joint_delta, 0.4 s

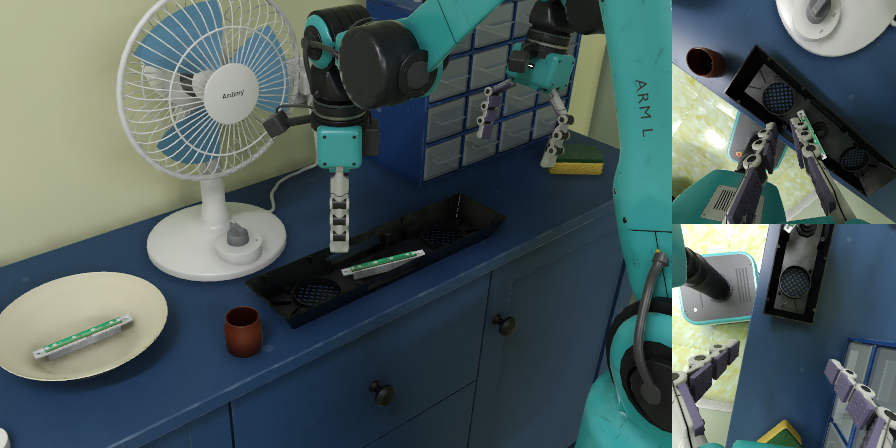R joints 37 15 138 14 94 -108, 380 -367 111, 8 23 -97, 95 -32 0, 116. L joints -24 25 132 0 90 57, 480 -26 104, 0 -1 -100, 55 -84 0, 21. Torso joints 114. Camera 37 644 599, 48 -71 -52, -83 -56 0

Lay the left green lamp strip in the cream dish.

R500499500500500500500 L451551522557515702500
